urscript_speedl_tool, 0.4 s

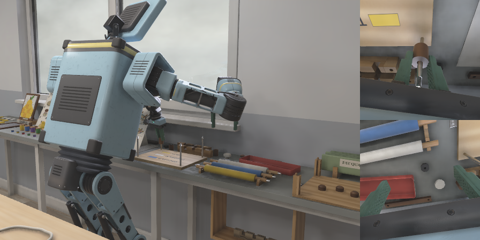R 219 312 1748, 0 100 0, -82 0 57, 110. L -105 430 2024, 21 97 16, -62 0 78, 25. Base. Camera 1274, 0 16 99, 100 -1 0

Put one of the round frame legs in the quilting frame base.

speedl(in_tool([0.000, 0.000, 0.000, 0.00, 0.00, 0.00]), a=5) # right
rq_move(0) # right
speedl(in_tool([0.018, 0.001, 0.066, 0.01, -0.01, 0.02]), a=5) # left
rq_move(162) # left
set_base([0.000, 0.000, 0.000])
